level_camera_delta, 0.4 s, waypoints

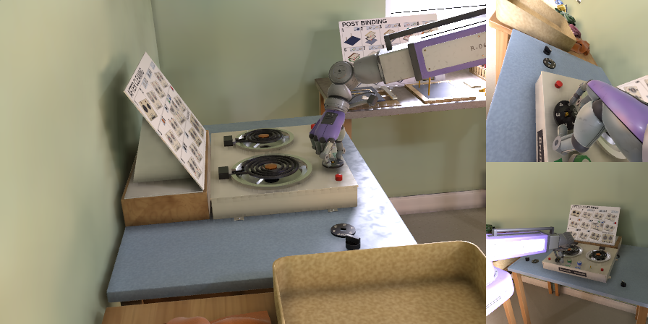R 190 590 1340, 3 100 -1, -57 1 -82, 23, tips 16 18 107, 17 79 106, 7 33 70, -8 28 64, -17 31 56. Base. Camera 662, -3 39 92, 100 8 0

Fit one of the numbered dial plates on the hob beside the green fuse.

R500507500500500500485t501511497i502487496m500500500r499500499l501500501 B500500500
